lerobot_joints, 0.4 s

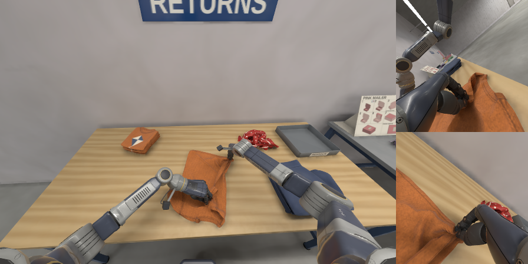R joints 35 58 -84 64 33 -52 46, 646 -203 853, 0 0 -100, 100 -9 0, 0, tips 15 39 125, 24 48 125, 6 48 125, -10 43 56, -22 42 51. L joints 42 35 -84 80 95 -62 -81, 383 -39 855, -6 -42 -91, 13 90 -42, 0, tips 14 -41 124, 23 -47 124, 6 -51 125, -10 -43 56, -22 -42 51. Torso joints 635. Base. Head 0 40. Camera 119 0 1506, 76 0 -65, 0 -100 0
{"right_j1.pos": 34.6, "right_j2.pos": 58.5, "right_j3.pos": -84.2, "right_j4.pos": 63.8, "right_j5.pos": 32.8, "right_j6.pos": -52.3, "right_j7.pos": 46.1, "right_grip.pos": 0, "right_thumb_x.pos": 14.6, "right_thumb_y.pos": 39.5, "right_thumb_z.pos": 124.9, "right_index_x.pos": 24.4, "right_index_y.pos": 47.5, "right_index_z.pos": 124.9, "right_middle_x.pos": 6.2, "right_middle_y.pos": 48.3, "right_middle_z.pos": 125.4, "right_ring_x.pos": -9.8, "right_ring_y.pos": 42.8, "right_ring_z.pos": 55.7, "right_little_x.pos": -21.7, "right_little_y.pos": 41.5, "right_little_z.pos": 50.9, "left_j1.pos": 42.3, "left_j2.pos": 34.5, "left_j3.pos": -84.4, "left_j4.pos": 79.8, "left_j5.pos": 95.4, "left_j6.pos": -62.1, "left_j7.pos": -80.6, "left_grip.pos": 0, "left_thumb_x.pos": 13.9, "left_thumb_y.pos": -40.9, "left_thumb_z.pos": 123.8, "left_index_x.pos": 23.3, "left_index_y.pos": -47.2, "left_index_z.pos": 124.4, "left_middle_x.pos": 5.6, "left_middle_y.pos": -50.7, "left_middle_z.pos": 125.2, "left_ring_x.pos": -10.0, "left_ring_y.pos": -42.6, "left_ring_z.pos": 55.8, "left_little_x.pos": -21.9, "left_little_y.pos": -41.9, "left_little_z.pos": 50.7, "t1.pos": 635.3, "forward.pos": 0.0, "left.pos": 0.0, "turn_left.pos": 0.0, "pan.pos": -0.1, "tilt.pos": 40.1}

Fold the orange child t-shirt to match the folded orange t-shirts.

{"right_j1.pos": 34.5, "right_j2.pos": 58.5, "right_j3.pos": -84.2, "right_j4.pos": 63.8, "right_j5.pos": 32.8, "right_j6.pos": -52.3, "right_j7.pos": 46.1, "right_grip.pos": 37, "right_thumb_x.pos": 15.0, "right_thumb_y.pos": 18.0, "right_thumb_z.pos": 124.3, "right_index_x.pos": 25.1, "right_index_y.pos": 76.3, "right_index_z.pos": 126.2, "right_middle_x.pos": 6.5, "right_middle_y.pos": 71.5, "right_middle_z.pos": 124.8, "right_ring_x.pos": -9.7, "right_ring_y.pos": 41.3, "right_ring_z.pos": 62.4, "right_little_x.pos": -21.7, "right_little_y.pos": 40.2, "right_little_z.pos": 56.1, "left_j1.pos": 42.3, "left_j2.pos": 34.5, "left_j3.pos": -84.4, "left_j4.pos": 79.8, "left_j5.pos": 95.4, "left_j6.pos": -62.1, "left_j7.pos": -80.7, "left_grip.pos": 0, "left_thumb_x.pos": 21.3, "left_thumb_y.pos": -79.8, "left_thumb_z.pos": 100.5, "left_index_x.pos": 17.8, "left_index_y.pos": -30.5, "left_index_z.pos": 115.4, "left_middle_x.pos": 4.6, "left_middle_y.pos": -31.8, "left_middle_z.pos": 112.8, "left_ring_x.pos": -10.1, "left_ring_y.pos": -42.5, "left_ring_z.pos": 55.8, "left_little_x.pos": -21.5, "left_little_y.pos": -41.9, "left_little_z.pos": 50.6, "t1.pos": 635.3, "forward.pos": 0.0, "left.pos": -0.1, "turn_left.pos": 0.0, "pan.pos": -0.1, "tilt.pos": 40.2}
